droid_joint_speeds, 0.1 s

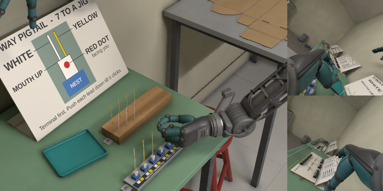R joints 8 7 -26 129 -8 -75 19, 517 -79 404, 40 8 -91, 90 15 41, 96, tips 15 -12 123, 21 106 124, 4 106 125, -13 107 122. L joints -37 26 -20 89 13 45 79, 282 167 130, 51 -86 -7, -86 -50 -13, 0, tips 18 -40 106, 19 -50 108, 6 -45 63, -10 -43 56. Torso joints 543. Base. Camera 830 818 941, -47 -61 -64, -79 62 -1

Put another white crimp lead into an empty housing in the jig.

[0.01, -0.01, 0.00, -0.01, 0.00, 0.00, 0.00, 0.00, 0.000, 0.000, 0.000, 0.000, 0.000, 0.000, 0.000, 0.000, 0.000, 0.000, 0.000, 0.000, 0.05, 0.01, 0.00, -0.06, 0.00, 0.01, 0.03, 1.00, 0.000, 0.000, 0.000, 0.000, 0.000, 0.000, 0.000, 0.000, 0.000, 0.000, 0.000, 0.000, 0.000, 0.000, 0.000, 0.00]
